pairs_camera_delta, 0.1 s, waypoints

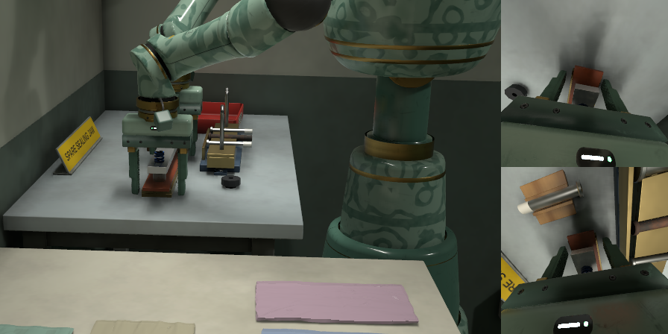R -152 -36 1513, -3 96 28, 100 3 -1, 66. L -154 33 1301, -2 96 28, -100 -3 1, 66. Base. Camera 1202, 3 -96 -27

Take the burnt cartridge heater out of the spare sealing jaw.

R: position x=+1 y=-38 z=-11 rotation rx=-0.5 ry=-0.4 rz=+0.0 | L: position x=+0 y=-14 z=-4 rotation rx=-0.3 ry=-0.1 rz=+0.4 | base forward=+0 left=+0 turn_left=+0.0
